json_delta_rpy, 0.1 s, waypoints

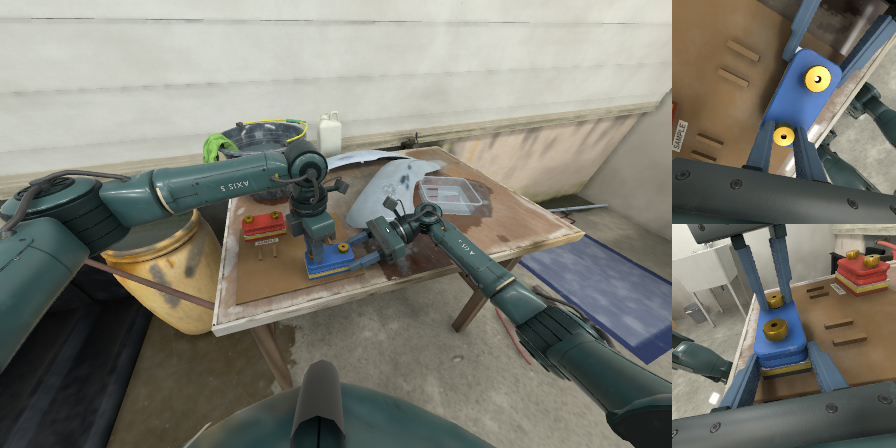R 477 -56 30, -23 92 -33, 97 24 0, 55. L 457 25 67, 0 -1 -100, -88 -47 1, 23. Base. Camera 114 -5 433, 77 -4 -64, -5 -100 0

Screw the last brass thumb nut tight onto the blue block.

{"right": {"position": {"x": 0.4, "y": -1.8, "z": 0.6}, "rotation": {"roll": 0.1, "pitch": -0.1, "yaw": 0.2}, "grip": 0.36}, "left": {"position": {"x": -0.4, "y": 1.0, "z": 0.8}, "rotation": {"roll": 0.1, "pitch": -0.5, "yaw": -52.5}, "grip": 0.09}, "base": {"forward": -0.6, "left": 0.1, "turn_left": 0.0}}
